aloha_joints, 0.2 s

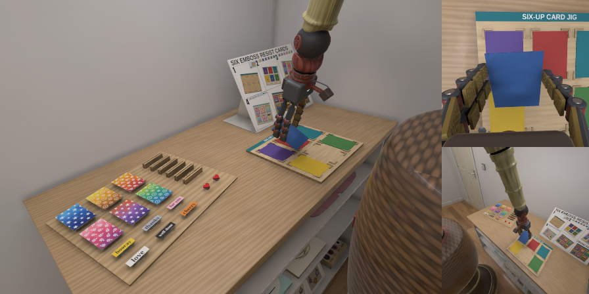R joints 30 12 63 83 4 7 -33, 510 -268 106, 24 -13 -96, -3 -99 13, 76. Torso joints 410. Base. Camera 119 435 489, 61 -62 -49, -73 -68 -5
[0.517, 0.205, 1.094, 1.446, 0.073, 0.119, -0.578, 0.57, 0.410, 0.000, 0.000, 0.000]

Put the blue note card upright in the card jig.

[0.623, 0.270, 1.032, 1.407, 0.015, 0.301, -0.601, 0.56, 0.410, 0.000, 0.000, 0.000]
